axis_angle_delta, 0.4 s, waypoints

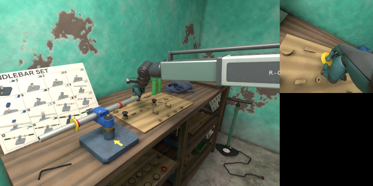R 802 180 60, 0 0 -100, 96 -29 0, 0, tips 18 36 104, 19 59 104, 6 32 73, -8 28 67, -17 31 59. Base. Camera 83 650 433, 77 -53 -36, -56 -83 2

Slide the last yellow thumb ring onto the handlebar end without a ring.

position: 1.3 4.9 -0.4; rotation: 0.00 -0.04 -1.00 7.3; thumb: 0.0 0.4 -0.3; index: 0.1 -0.4 -0.2; middle: 0.0 0.0 0.1; ring: 0.0 0.1 -0.2; little: 0.0 0.0 0.0
base: 0.0 0.0 0.0
